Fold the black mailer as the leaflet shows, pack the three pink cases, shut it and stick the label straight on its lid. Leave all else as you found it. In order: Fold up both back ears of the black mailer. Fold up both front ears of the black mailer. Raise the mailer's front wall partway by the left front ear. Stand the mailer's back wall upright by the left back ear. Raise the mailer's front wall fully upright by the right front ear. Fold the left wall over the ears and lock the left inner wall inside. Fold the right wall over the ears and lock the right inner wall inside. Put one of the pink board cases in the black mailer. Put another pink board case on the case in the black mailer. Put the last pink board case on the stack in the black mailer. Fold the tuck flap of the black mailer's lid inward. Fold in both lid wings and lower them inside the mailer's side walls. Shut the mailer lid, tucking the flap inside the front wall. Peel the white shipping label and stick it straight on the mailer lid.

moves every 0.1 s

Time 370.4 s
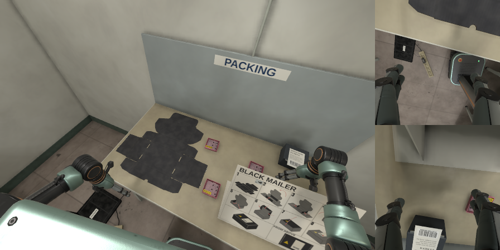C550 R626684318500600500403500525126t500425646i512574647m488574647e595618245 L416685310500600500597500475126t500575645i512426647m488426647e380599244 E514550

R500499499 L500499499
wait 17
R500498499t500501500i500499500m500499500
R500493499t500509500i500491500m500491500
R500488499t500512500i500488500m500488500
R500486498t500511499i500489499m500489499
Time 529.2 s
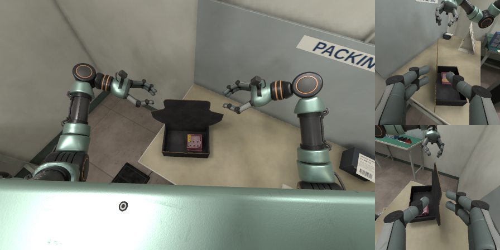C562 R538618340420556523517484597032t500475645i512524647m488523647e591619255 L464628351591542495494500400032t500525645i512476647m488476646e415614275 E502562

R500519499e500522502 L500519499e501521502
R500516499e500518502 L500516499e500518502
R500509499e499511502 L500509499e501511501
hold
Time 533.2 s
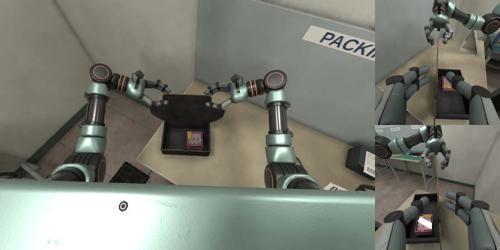C562 R523628348409542504505501600032t500475645i512524647m488523647e572620267 L479628350591542495494500400032t500525645i512476647m488476646e426618275 E502562

hold
Rt500504500i500496500m500496500 Lt500496500i500504500m500503500
Rt500505500i500495500m500495500 Lt500495500i500505500m500504500
Rt500505500i500495500m500495500 Li500505500m500504500
Rt500505500i500495500m500495500 Lt500495500i500505500m500504500
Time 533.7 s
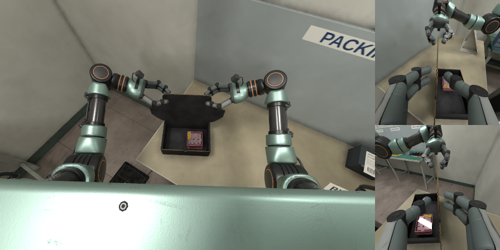C562 R523628348409542504505501600022t500480645i512519647m488519647e572620267 L479628350591542495494500400023t500520645i512481647m488480646e426618275 E502562

Rt500505500i500495500m500495500 Lt500495500i500505500m500504500
Rt500505500i500495500m500495500 Li500505500m500504500
Rt500505500i500495500m500495500 Lt500495500i500505500m500504500
Rt500505500i500495500m500495500 Lt500496500i500505500m500504500
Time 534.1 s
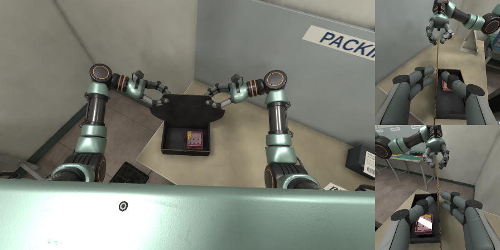C562 R523628348409542504505501600010t500486645i512514647m488513647e572620267 L479628350591542495494500400012t500515645i512487647m488484646e426618275 E502562

Rt500505500i500495500m500495500 Lt500496500i500505500m500504500
Rt500505500i500495500m500495500 Lt500495500i500505500m500504500
Rt500505500i500495500m500494500 Li500505500m500504500
Rt500505500i500495500m500494500 Lt500495500i500505500m500504500
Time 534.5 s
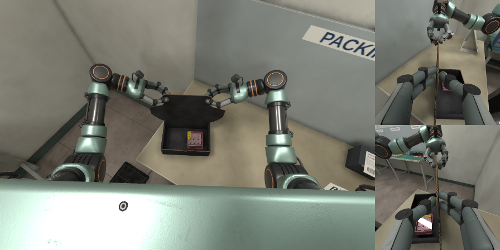C562 R523628348409542504505501600000t500491646i512509647m488509647e572620267 L479628350591542495494500400002t500510645i512492647m488489646e426618275 E502562

Rt500502499i500498499m500497499 Lt500501500i500505500m500504500
Rt500508496i500494497m500494496 Lt500501500i500500499m500504500
Rt500513493i500490495m500490494 Li500500499m500504500
Rt500515492i500490495m500489494 Lt500499499i500502499m500502500
Ri500489495m500488495 Lt500493497i500507498m500503498
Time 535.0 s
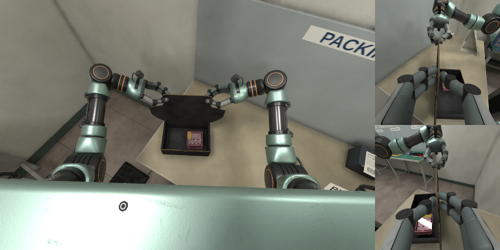C562 R523628348409542504505501600000t500492645i512507646m488507646e572620267 L479628350591542495495500400000t500510645i512493647m488493646e426618275 E502562

Lt500488495i500511496m500507496
R500499498501500500500 Lt500485493i500513494m500510495
R500499496507500500500 L500499495506500500500
R500499492514500499500 L499499492514500500500
R500499489518500499500 L499500490518500499500
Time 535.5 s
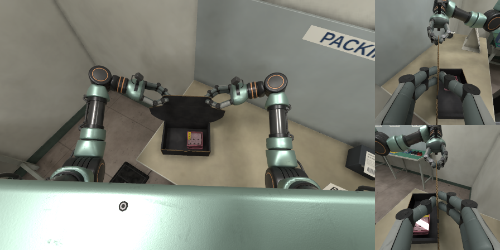C562 R523628346410542509505491599000t500492645i512507646m488507646e572622263 L479628349591542499495509401000t500509645i512494647m488494645e425619271 E502562

R500500488520500499500 L499501489521500499500m500508496
R500502489523500499500 L499502488524500499500
R500504488526500499500 L499504488526500499500
R499507487529500499500m500491496 L499507487529500499500i500515494m500507497
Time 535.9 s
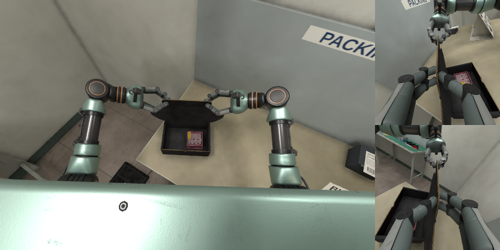C562 R523629342410538523505457590000t500492645i512509647m488506646e574625251 L479629345591538513495543410000t500509645i512492647m488495645e421622259 E502562

R499509488531500498500 L499510487531500499500
R500512488532500498500i500486494 L499513489532500498500
R500514490533500498500 L499515490533500498500t500488494i500517492
R500516492531500498500 L499516492532500499500
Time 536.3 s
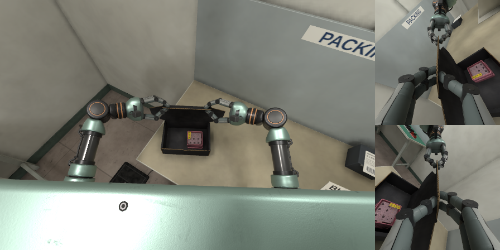C562 R522633338411525539503420559000t500493645i512509647m488507646e574626237 L479632341593525529497580440000t500508645i512493647m488494646e418624245 E502562

R500516493530500498500 L499517494531499499500
R500517495530500499500 L499517495530499499500
R500517496530500499500 L500517497530500499500
R500517498530500498500i500488495m500488495 L500518499531500499500i500514494m500509496
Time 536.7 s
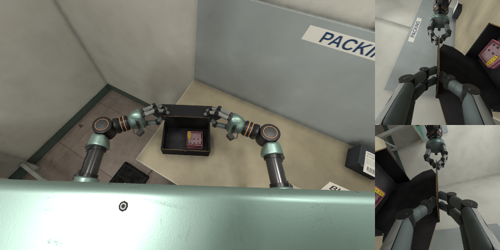C562 R522639336412507546501402518000t500493645i512507646m488508647e572626230 L479639338593507536499598482000t500508645i512494647m488493646e421625238 E502562

R500517500530500498500 L500518501531500499500
R500517503530500499500 L500517504530500499500
R500517505531500499500 L500516506530500499500
R500515506529500498500 L500515508529499499500
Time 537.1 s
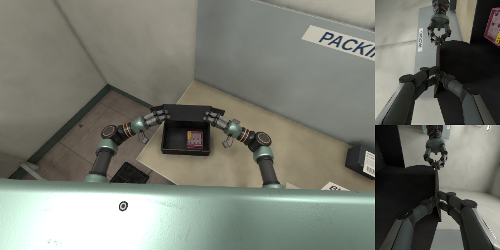C562 R522645337412487545499404472000t500493645i512507646m488508647e569627236 L478645339593489535501596527000t500508645i512495647m488492646e426626244 E502562

R500514507528500498500 L500514509529500498500
R500512507525500498500i500490496m500486494 L500511509526500499500m500511495
R501510508523499498500 L500509509523500499500
R500508506518499498500 L500507508518500499500
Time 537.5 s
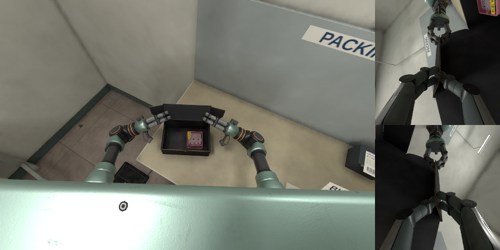C562 R522650340411473538497422437000t500493645i512506646m488509647e568626250 L479650342592473528504578563000t500508645i512495647m488492646e430625258 E502562

R500506505514500499500 L500505507514500500500
R500504502508500499500 L500503504509500500500
R500502500503499499500
hold
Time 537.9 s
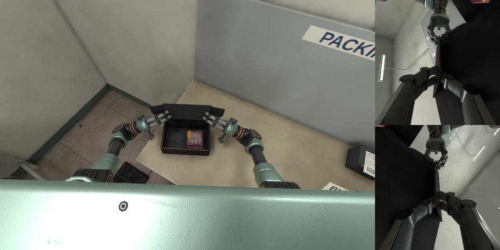C562 R522651342411468534496432426000t500492645i512506646m488509647e568625257 L479651344592468524504568573000t500508645i512495647m488492646e431623266 E502562

L500501500500500501500
R500502499
hold
R500501498497500500500t500510495i500493496m500489495 L500500500498500500500t500491496i500510495m500509496
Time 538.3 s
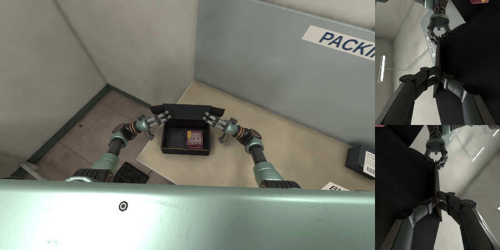C562 R523651342411468534496432426000t500492645i512506646m488509647e568624257 L479651344592469524504568574000t500508645i512495647m488492646e431623266 E502562

R500499495489499500500t500503499i500498499m500496499 L500498497489500501500t500497499i500503499m500503499
R500495491480499501500t500499500i500501500m500501500 L499494492480500501500t500501500i500499500m500499500
R499491487474499501500t500498500i500502500m500502500 L499490489474500501500t500502500i500498500m500498500
R499487487470500501500t500497499i500503500m500503499 L500487488470500501500t500503500i500497500m500497500
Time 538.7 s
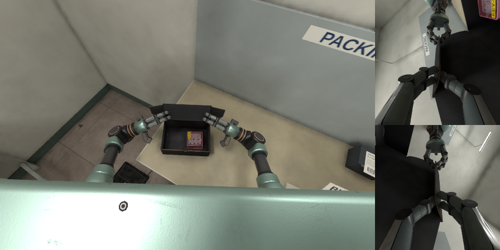C562 R522648338411479541497413450002t500490645i512508646m488511647e568627245 L479648341592479532502587550002t500510645i512492647m488489646e429625253 E502562

R499485489468500501500t500496500i500504500m500503500 L500484490468500501500t500504500i500496500m500497500
R500484492468500502500t500488500i500514500m500510500 L499484492468500501500t500512500i500485499m500489500
R500483495467500502500t500486501i500519500m500513500 L500483495468500501500t500513500i500480498m500487500
R502483497469500502500i500518499 L498483497469500501500t500511500i500486499
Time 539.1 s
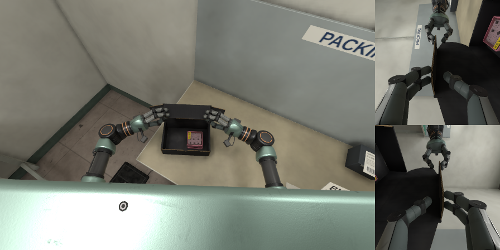C562 R522642336412499547499400497027t500478646i512523647m488521647e570627231 L478642338593499538500600504027t500522645i512477646m488479647e424625240 E502562

R515486498476500502500t500494500i500507500 L485486499476500501500i500494500
R529492498484500501500i500499500 L471492500484500500500i500500501
R533495499487500501500 L467495502486500500500
R531496500485500501500 L469496503485500500500
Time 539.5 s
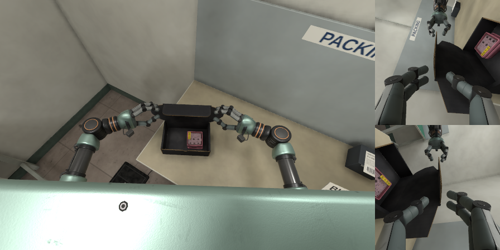C562 R534639335412510546501403523034t500474645i512525646m488525647e583624230 L466639339593510536498597477034t500526645i512475647m488475647e412622239 E502562

R525499502480500502500 L475499505480500501500
R520502505475500502500 L481502507474500501500
R517505508469500501500 L485504509469500501500
R514506509466500501500 L487506510467500501500
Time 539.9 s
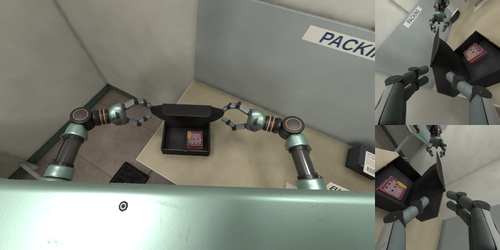C562 R543641338411526538503420560034t500474645i512525646m488525647e592621235 L458641343592525529497580440034t500526645i512475647m488475647e404618245 E502562

R513507510465501502500 L488507511466500502500
R513507510466501502500 L489507511466500502500
R513507509466500501500 L489507510465500502500
R513507509466500501500 L488507510465500502500
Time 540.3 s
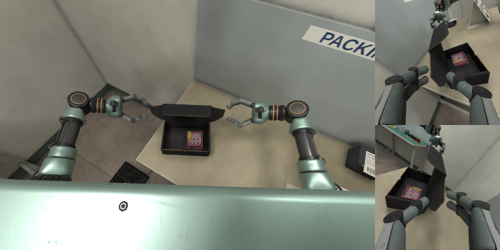C562 R548645342410539522505460592034t500474645i512525646m488525647e593619248 L453645347591539512495540408034t500526645i512475647m488475647e406616259 E502562

R512507509467500502500 L489508511467500502500
R510509510468500502500 L491509511469500502500
R502514509478500501500 L499514509479500501500
R494518506489500500500 L507517506489500501500
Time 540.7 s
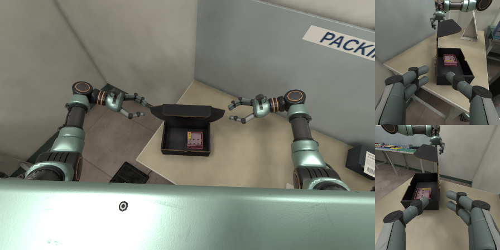C562 R551651346409542505505499600034t500474645i512525646m488525647e590616263 L451651351591542496495502400034t500526645i512475647m488475647e411613275 E502562

R494512502496500499500 L507512501
hold
hold
L500498499500500500500
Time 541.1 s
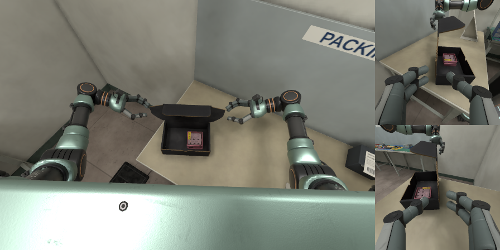C562 R550653346410543505505500600034t500474645i512525646m488525647e588616266 L452653352590542495494500400034t500526645i512475647m488475647e414613278 E502562

L500499500
hold
hold
R499499499
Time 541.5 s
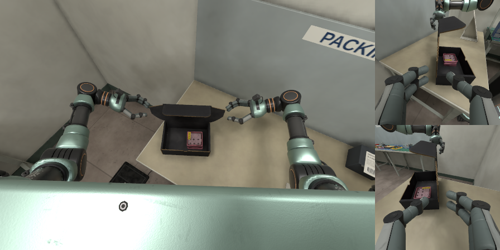C562 R550653346410543505505500600034t500474645i512525646m488525647e588616266 L452653352591542495494499400034t500526645i512475647m488475647e414612278 E502562

L500498497
L500498497
hold
hold
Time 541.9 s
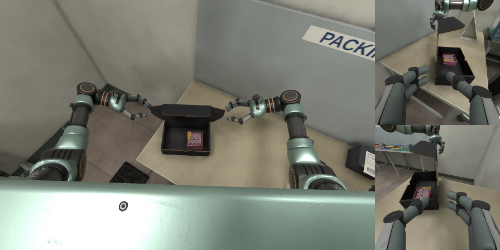C562 R550653347410543505505500600034t500474645i512525646m488525647e588616266 L452652351591542495494499400034t500526645i512475647m488475647e413613277 E502562

R492499499 L508499499
R484499499 L517499498
R481499499 L520499498
R482499499 L519499498
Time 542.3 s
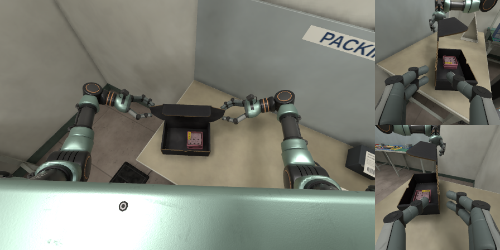C562 R543653347410543505505500600034t500474645i512525646m488525647e584618266 L459652351591542495494500400034t500526645i512475647m488475647e416614276 E502562

R490499499 L511499498
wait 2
R500499499t500504500i500496500m500495499 Lt500496500i500504500m500504500
Rt500505500m500494499 Li500505500m500505500
Rt500505500i500495500m500494500 Lt500496500i500505500m500505500
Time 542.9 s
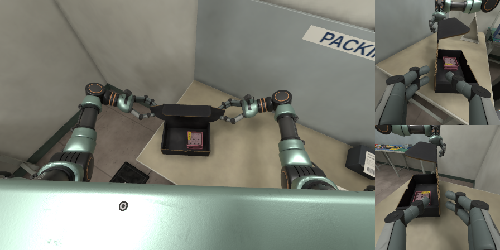C562 R541653347410543505505500600028t500477645i512522646m488522646e583618265 L461652351591542495494499400028t500523645i512478647m488478647e418615276 E502562

Rt500505500i500495500m500495500 Lt500496500i500505500m500505500
Rt500505500i500495500m500495500 Lt500496500i500505500m500505500
Rt500505500i500495500m500495500 Lt500496500i500505500m500505500
Rt500505500i500495500m500495500 Lt500496500i500505500m500505500
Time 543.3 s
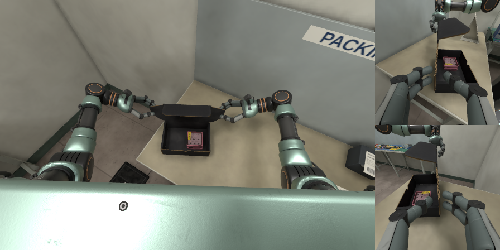C562 R541653347410543505505500600016t500483645i512517646m488516647e583618265 L461652351591542495494499400018t500519645i512483647m488483647e418615276 E502562

Rt500505500i500495500m500495500 Lt500496500i500505500m500505500
Rt500505500i500495500m500495500 Lt500496500i500505500m500505500
Rt500505500i500495500m500495500 Lt500496500i500505500m500505500
Rt500505500i500495500m500495500 Lt500496500i500505500m500505500
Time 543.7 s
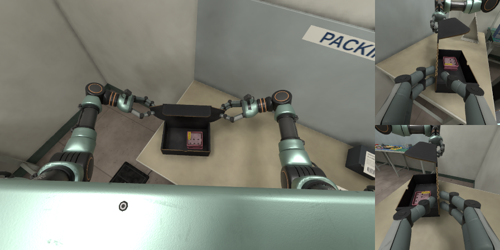C562 R541653347410543505505500600005t500489645i512511647m488511647e583618265 L461652351591542495494499400008t500514645i512489647m488489647e418615276 E502562

Rt500505500i500495500m500495500 Lt500496500i500506500m500505500
Rt500502500i500495500m500497500 Lt500496501i500506500m500505500
Rt500503499i500498499m500497499 Lt500496501m500505500
Rt500509496i500495497m500493497 Lt500498499i500503499m500502499
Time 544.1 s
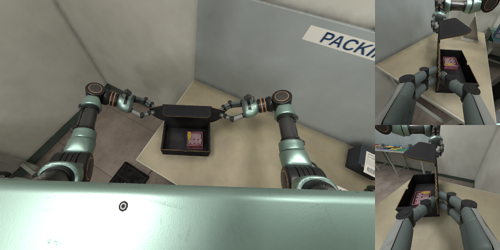C562 R542653347410543505505500600000t500491646i512508647m488508647e583618265 L461652351591542495494500400000t500510647i512493648m488493648e418615276 E502562

Rt500514493i500491495m500489495 L501499499t500492495i500507496m500506496
Rt500515492i500490495m500488494 Lt500487492i500511494m500510494
Rt500515492i500489495 Lt500486493i500512494m500511495
R500499499500502500500 L500499498500499500500
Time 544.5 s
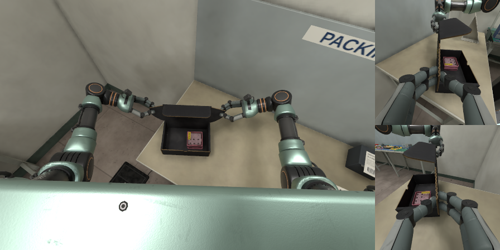C562 R541653347410543505506500600000t500493645i512507646m488508647e583618265 L461652351591542495495499400000t500509645i512494646m488494646e418615276 E502562

R500499496500508500500 L500499495500492500500
R500499492500514500500m500488495 L500499491500485500500
R499499487500519500500 L500499487500480501500
R497499486500523500500 L502499486500477500500
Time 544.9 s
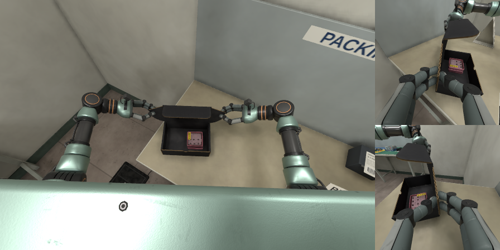C562 R541653344413543525528500596000t500493645i512507646m488508647e585622252 L461653348589543516518499402000t500509645i512495646m488493647e414619262 E502562

R496499487500526500500 L503499486500475500500
R494499487500528501500 L505499487500473500500
R492499487500521501500t500513494i500490496m500485494 L506499487500479499500i500510495m500513494
R491498488500513501500 L508499487501487499500
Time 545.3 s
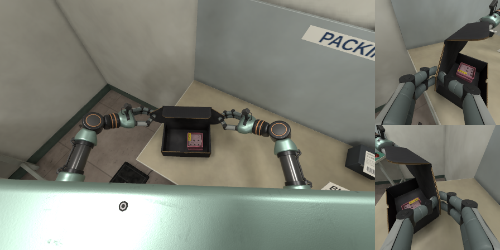C562 R540653340427543553559500581000t500494645i512507646m488509647e583624231 L462652344579543544549499413000t500508644i512494646m488493647e411621241 E502562

R489499491500509501500 L510499489501491499500
R488500491500508501500 L512499490500492499500
R487499491501507500500 L513499490500492500500
R486499491501507500500t500514493i500488495m500488495 L513499490500493500500i500514494m500510496
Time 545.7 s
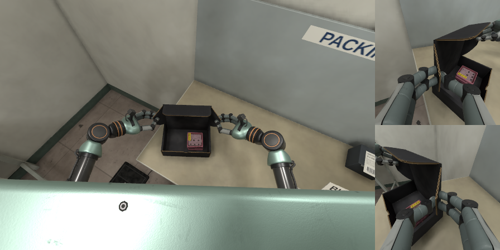C562 R535653336434543562568500573000t500492645i512509647m488506647e576624221 L466652340572543554560500420000t500509645i512492647m488495646e414622230 E502562

R485500493500507500500 L514499491500494500500
R486500495500506500500i500486494m500490495 L513500493500494500500
R486500497500505500500i500487494 L513500495500494500500t500486493i500514494m500507497
R487500498500504500500 L514500496500495500500
